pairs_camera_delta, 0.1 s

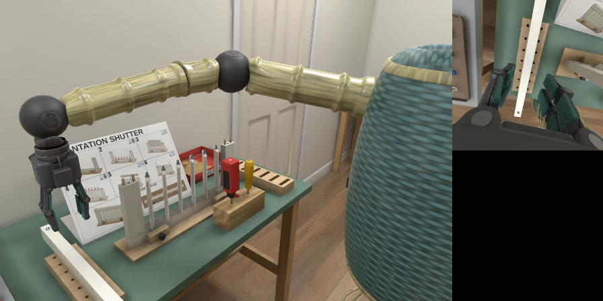R -362 146 708, 0 92 39, 74 -26 62, 53. Base. Camera 623, 0 -92 -39

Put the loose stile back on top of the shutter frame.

position x=+0 y=+51 z=+22 rotation rx=+0.0 ry=-3.0 rz=-0.7 | base forward=+0 left=+0 turn_left=+0.0
